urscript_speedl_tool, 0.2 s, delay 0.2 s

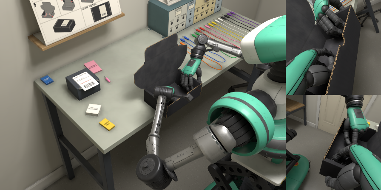R 246 981 1097, 23 93 -30, -73 -4 -68, 30, tips 15 27 125, 21 71 126, 4 74 126, -13 75 122, -28 70 109. L 113 1007 1007, 0 100 10, -19 10 -98, 0, tips 33 -78 95, 29 -109 121, 5 -40 64, -10 -38 59, -22 -37 55. Base. Camera 1862, 0 68 73, 100 0 0

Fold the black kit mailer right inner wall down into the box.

speedl(in_tool([0.003, -0.005, -0.003, -0.04, 0.04, -0.02]), a=5) # right
rq_move(194) # right
set_thumb([-0.005, 0.012, 0.000]) # right
set_index([0.000, 0.000, 0.000]) # right
set_middle([0.000, 0.000, 0.000]) # right
set_ring([0.000, 0.000, 0.000]) # right
set_little([0.000, 0.000, 0.000]) # right
speedl(in_tool([0.000, 0.000, 0.000, 0.00, 0.00, 0.00]), a=5) # left
rq_move(255) # left
set_thumb([0.000, 0.000, 0.000]) # left
set_index([0.000, 0.000, 0.000]) # left
set_middle([0.000, 0.000, 0.000]) # left
set_ring([0.000, 0.000, 0.000]) # left
set_little([0.000, 0.000, 0.000]) # left
set_base([0.000, 0.000, 0.00])
